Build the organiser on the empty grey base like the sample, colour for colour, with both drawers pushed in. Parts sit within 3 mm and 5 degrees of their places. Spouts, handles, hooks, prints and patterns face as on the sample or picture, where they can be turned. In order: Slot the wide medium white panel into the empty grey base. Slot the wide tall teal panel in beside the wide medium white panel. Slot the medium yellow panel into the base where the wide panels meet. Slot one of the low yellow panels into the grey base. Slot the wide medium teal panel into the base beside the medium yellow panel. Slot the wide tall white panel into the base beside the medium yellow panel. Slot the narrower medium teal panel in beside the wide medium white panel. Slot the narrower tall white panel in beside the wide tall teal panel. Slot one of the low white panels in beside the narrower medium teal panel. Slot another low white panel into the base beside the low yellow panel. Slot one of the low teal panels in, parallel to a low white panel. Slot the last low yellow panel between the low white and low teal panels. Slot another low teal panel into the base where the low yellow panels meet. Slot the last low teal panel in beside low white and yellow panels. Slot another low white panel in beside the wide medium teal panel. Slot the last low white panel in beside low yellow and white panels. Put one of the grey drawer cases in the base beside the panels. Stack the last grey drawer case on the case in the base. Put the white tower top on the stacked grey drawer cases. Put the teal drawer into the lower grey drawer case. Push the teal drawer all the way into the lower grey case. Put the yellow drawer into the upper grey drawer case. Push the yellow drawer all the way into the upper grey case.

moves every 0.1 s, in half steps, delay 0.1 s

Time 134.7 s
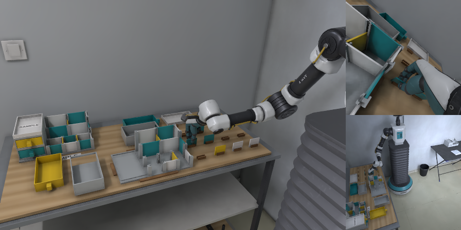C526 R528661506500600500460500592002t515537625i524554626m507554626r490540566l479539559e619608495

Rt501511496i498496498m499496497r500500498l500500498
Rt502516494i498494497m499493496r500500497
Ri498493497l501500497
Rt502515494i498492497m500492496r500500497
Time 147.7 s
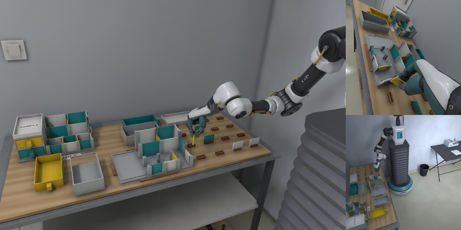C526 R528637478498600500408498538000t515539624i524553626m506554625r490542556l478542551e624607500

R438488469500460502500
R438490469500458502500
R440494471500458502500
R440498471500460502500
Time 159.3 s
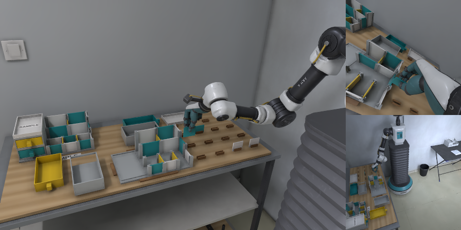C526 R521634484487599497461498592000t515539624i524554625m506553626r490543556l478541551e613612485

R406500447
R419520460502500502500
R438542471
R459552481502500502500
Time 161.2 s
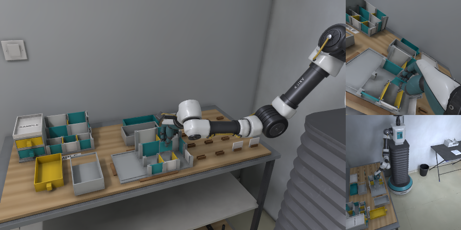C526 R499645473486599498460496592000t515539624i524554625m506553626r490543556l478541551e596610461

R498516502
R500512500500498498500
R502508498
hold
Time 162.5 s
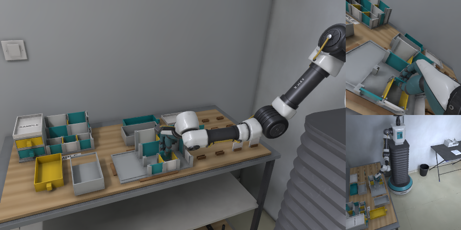C526 R498657474489599499459496591000t515539624i524553625m507553626r490543556l478541551e595610459

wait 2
Rt500510496i499496498m499493496
Rt500503499i500498500m499498499
Rt500499500i500501500m500501500
Rt500497500i500503500m500503500
Rt500495500i500505500m500505500
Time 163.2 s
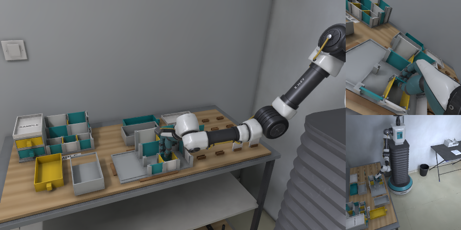C526 R499659473488599499459496591002t515538625i524555625m507555626r490543556l478541551e595610459

Rt500492500i500509500m500510499r500498504l500500503
Rt500495500i500505500m500507499r500499504l500499503
Rr500498507l501498506
R502492500m499500500
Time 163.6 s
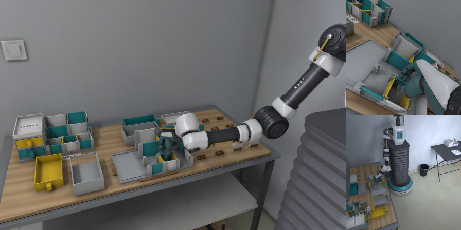C526 R499659473488599499459496591017t515531624i524562625m507563625r490541559l478541554e595610459

R502472500r500500504l500500503
R502446500r500500502l500500502
R506416506r500500502
R513402515500502498500
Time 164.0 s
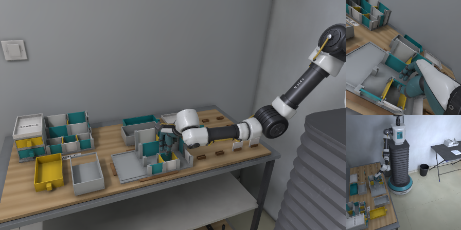C526 R499653474488599499459496591016t515531624i524562625m506563625r490541564l478539558e595610460

R524408528r500500502l501500501
R535422545500500496500
R551446566500500496500
R560464581500500496500
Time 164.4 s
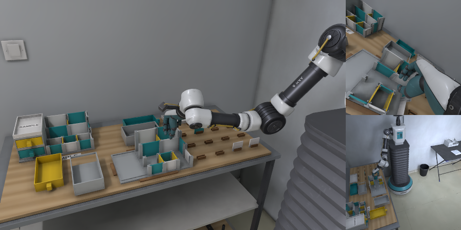C526 R503637480490599499459497591016t515531624i524562625m506563625r490540566l479539559e596610467

R569486593500500496500
R571500598500500494500
R571516600500502494500
R567524597500502494500
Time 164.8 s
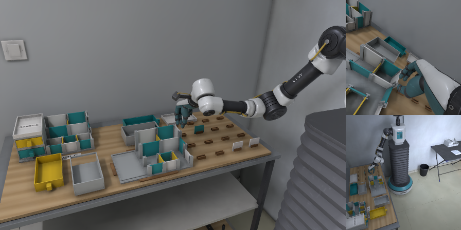C526 R516635499493600499459498591016t515531624i524562625m506563625r490541566l479539559e606607490

R565530597
R563532595500500496500
R561536597500500494500
R557540596500502494500
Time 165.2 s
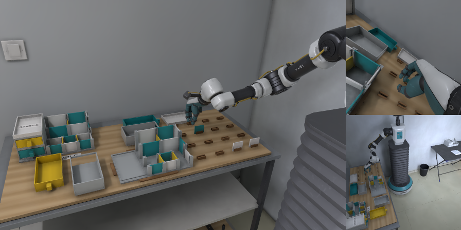C526 R529642518496600500460499592016t515531624i524562625m506563625r490541566l479539559e618591517

R551544592500502494500
R546546584500502494500
R533542565
R521532540
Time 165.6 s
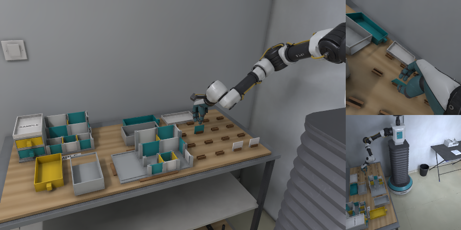C526 R539651535499600500461500592016t515531624i524562625m506563625r490541566l479539559e619567532

R511518517
R506506504
hold
hold
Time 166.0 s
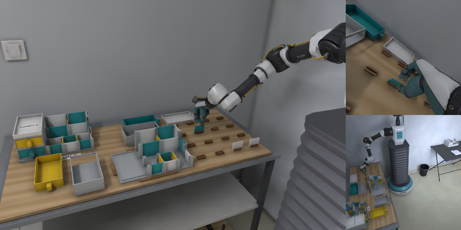C526 R541655539500600500461500592016t515531624i524562625m506563625r490541566l479539560e622568532

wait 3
R498494498
R496494498
hold
hold
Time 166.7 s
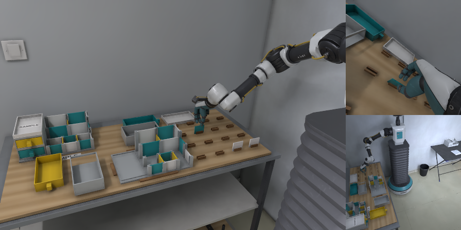C526 R540655539500600500461500592016t515531624i524562625m506563625r490541566l479539559e622569532

hold
R502512498
R502526498502500498500t500505500i500495500m500495500
R502534498
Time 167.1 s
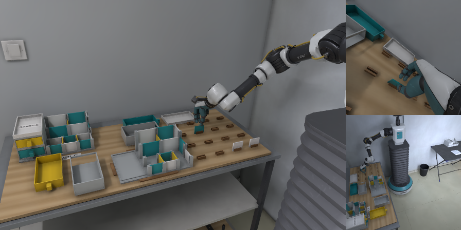C526 R540655539500600500461500592016t515531624i524562625m506563625r490541566l479539559e622571531

R500526498t500505500i500495500m500495500
R500516498500500500500t500505500i500495500m500495500
Rt500504500i500495500m500495500
Rt500505500i500495500m500495500
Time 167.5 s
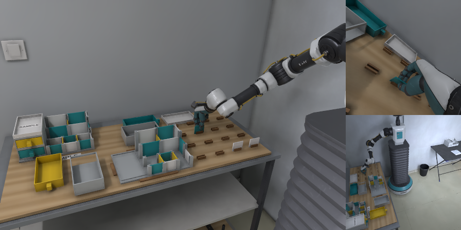C526 R540661539501600500461500592005t515537625i524556625m506557625r490541566l479539560e625582525

Rt500502499i499499499m500499499
Rt500508497i499497498m500498498r500500498l500500499
Rt501514495i498495498m500495497r500500497l500500497
Rt501515495i498493498m500494497
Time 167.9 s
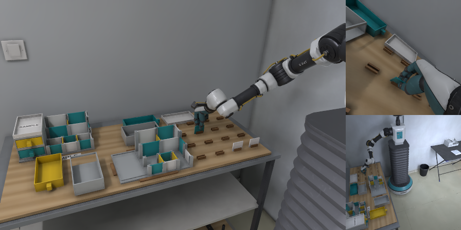C526 R540661539501600500461500592001t515538625i524554625m506555625r490541566l479539559e625582525

Rm499493497r500500497l501500497
Ri499492497r500500497
R500486498l501501498
R498466498t502513495r500500497l500500498
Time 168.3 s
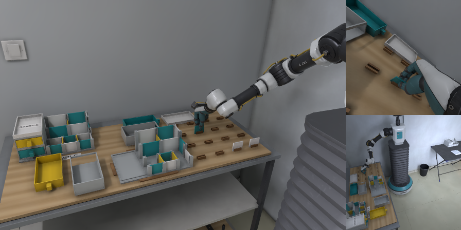C526 R540661539501600500461500592000t515540624i523554626m506554625r490540562l479539556e625582525

R498450496
R499446492r500500497l500500498
R496452476
R492460451
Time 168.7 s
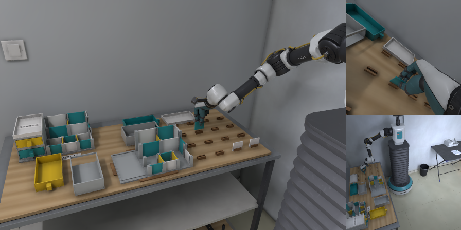C526 R540654539500600500461500592000t515539624i524553625m506554625r490540559l479540554e622569531

R488466425r499501498l500501499
R483466404502500500500
R480464392
R476464388r500502499l500501499
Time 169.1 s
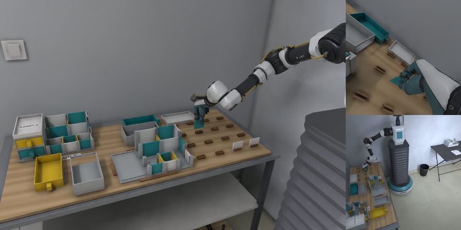C526 R538647527500600501461499592000t515539624i524553625m506554625r490541557l479541552e621574529

R472466386502498500500
R470468385
R468470385
R468470387502500500500
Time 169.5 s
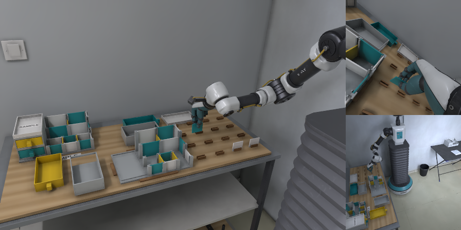C526 R533641506500600502460498592000t515539624i524553625m506554625r490543556l478542551e620601507

R466472387
R464476389502500502500
R462486393502500502500
R463500403
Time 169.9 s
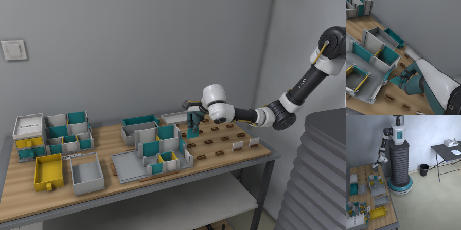C526 R526636484500600503460497592000t515539624i524553625m506554625r490543556l478542551e611614477

R466516417502500500500
R475532438
R485542459
R494544479
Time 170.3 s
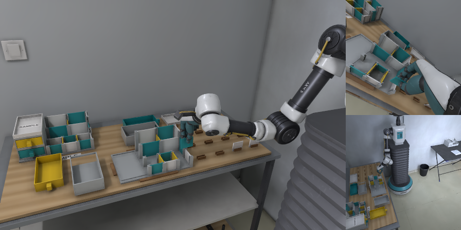C526 R520638468500600504460496592000t515539624i524553625m506554625r490543556l478542551e606615457

R499532492
R502516498
hold
hold
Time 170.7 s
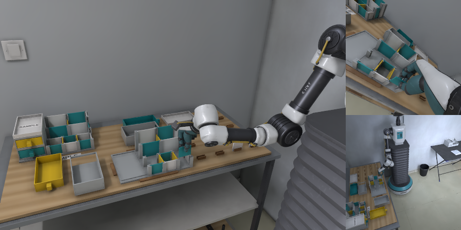C526 R518645465499600504461496592000t515539624i524553625m506554625r490543556l478542551e606615454

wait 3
R502498498
hold
hold
R502504502500504502500
R504512504500508502500
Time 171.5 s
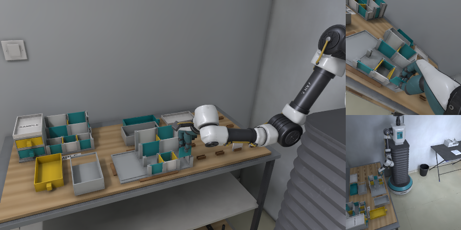C526 R519646465499600504461496592000t515539624i524553625m506554625r490543556l478542551e607615454

R504516504
R502514502
R500508500
hold
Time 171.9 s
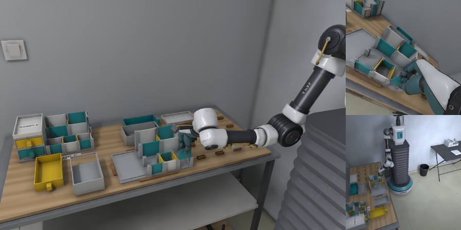C526 R519649466499600504464496593000t515539624i524553625m506554625r490543556l478542551e607615454

hold
R502496498
hold
R502504498
R502518498
R502532498
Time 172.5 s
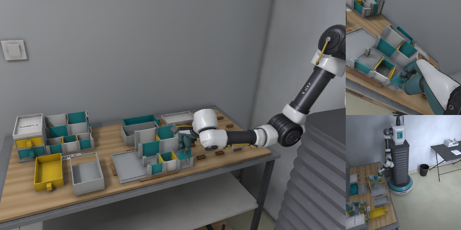C526 R519650466499600504464496593000t515539624i524553625m506554625r490543556l478542551e607615454

R502540498
R502536498
R502526498
R502514498i497492497m500494497
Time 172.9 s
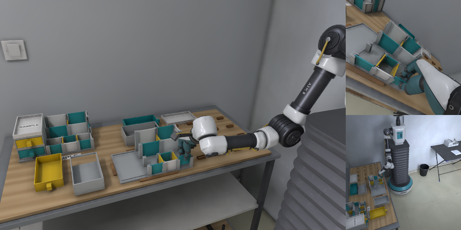C526 R519657466499600504464496593000t515540624i524553625m506554625r490543556l478542551e608616454

hold
R502500498
hold
hold
Rt502510497i499494498m500495498
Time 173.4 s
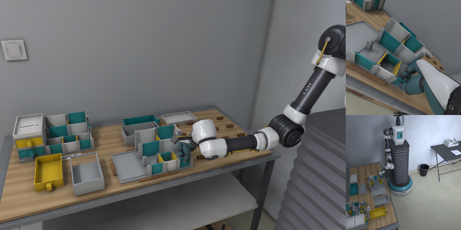C526 R519659466499600504464496593000t515539624i523554626m506554625r490543556l478542551e608616454

Rt501503499i500498499m500498499
Rt500499500i500501500m500501500
Rt500497500i500503500m500503500
Rt500495500i500505500m500505500
Rt500492500i500509500m500508500r500500503l500498504
Rt500495500i500506500m500505500r500499504l500499503
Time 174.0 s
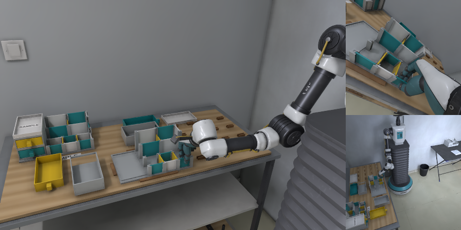C526 R519659466499600504464496593008t515535624i523558626m506559625r490543556l478542551e608616454

Rr500498507l501498506
R500492500
R502474500i501500500r500501503l500500503
R502456498r500500502l500500502
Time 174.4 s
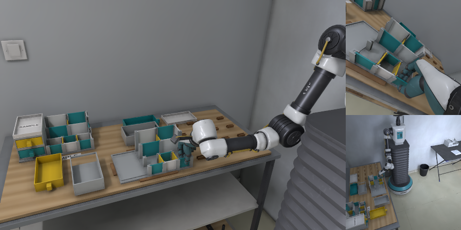C526 R519659466499600504464496593016t515531624i523563626m506562625r490541563l479539557e608616454

R508448501r500500502l500500502
R516450503r500499502
R537462513
R558474522
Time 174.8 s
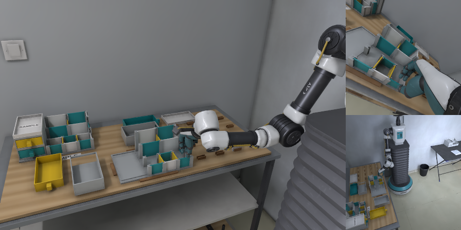C526 R520650466498600504464496593016t515531624i524562626m506562625r490541565l478539559e608616455

R582488534500498500500
R595494543
R605502548498498498500
R603504550
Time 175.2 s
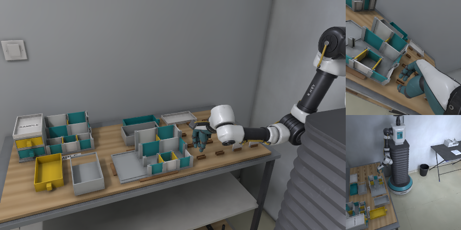C526 R536648473498600503463496593016t515531624i524562626m506562625r490541566l478539559e621619463

R600506552
R598506553498498500500
R596504555
R594504557
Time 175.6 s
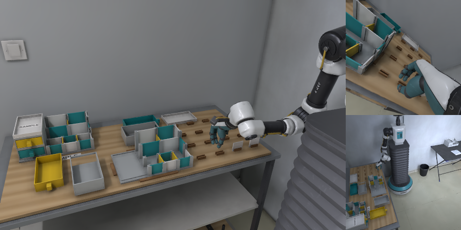C526 R555650484499600502462498592016t515531624i524562626m506562625r490541566l478539559e640617479

R592504559500500498500
R590504561498498498500
R580506558
R568512551
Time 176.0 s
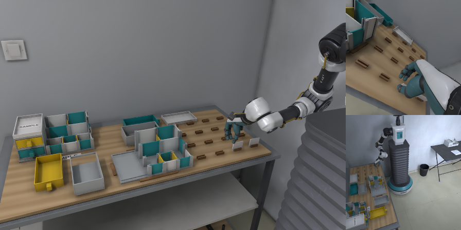C526 R573651496499600501461499592016t515531624i524562626m506562625r490541566l478539559e656603502

R547518536500500498500
R527518518
R510512505
hold
